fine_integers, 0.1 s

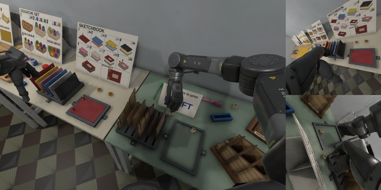R 444 -234 67, 1 25 -97, -100 8 1, 19, tips 15 23 124, 15 71 125, 6 43 74, -10 40 66, -22 39 60. L 486 293 282, 0 0 -100, -100 0 0, 96, tips 15 12 123, 21 -106 124, 4 -106 125, -13 -107 122, -28 -104 102. Base. Camera 74 -15 634, 63 -14 -76, -21 -98 0
44434,-23448,6727,-19988,21711,2582,1949,1500,2291,12423,1481,7138,12527,629,4342,7385,-1005,4027,6592,-2170,3934,5954,48645,29321,28168,22201,-22192,-12,9600,1503,1198,12309,2111,-10565,12424,399,-10619,12530,-1255,-10691,12154,-2814,-10436,10223,0,0,0

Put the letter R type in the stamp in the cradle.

44398,-23301,5633,-19795,21701,2578,1924,1519,2330,12426,1515,7038,12520,623,4359,7395,-1009,4042,6597,-2148,3932,5955,48630,29298,28195,22200,-22193,-9,9600,1503,1198,12309,2111,-10565,12424,399,-10619,12530,-1255,-10691,12154,-2814,-10436,10223,-2,-24,0
